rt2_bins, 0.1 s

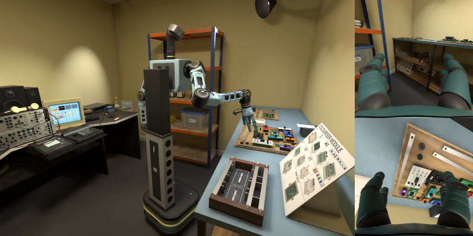R 209 -573 1000, 16 -20 -97, 78 63 0, 112, tips 19 -66 131, 19 66 131, -19 66 131, -19 -66 131. L 205 262 847, 83 -54 10, -55 -83 4, 112, tips 19 66 131, 19 -66 131, -19 -66 131, -19 66 131. Base. Camera -943 -1023 1401, 68 67 -28, 70 -72 -2

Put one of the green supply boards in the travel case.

0 128 127 128 128 128 128 0 128 128 128 128 128 128 128 128 128 128 128 128 128 128 128 128 128 128 0 128 128 128 128 128 128 128 128 128 128 128 128 129 122 139
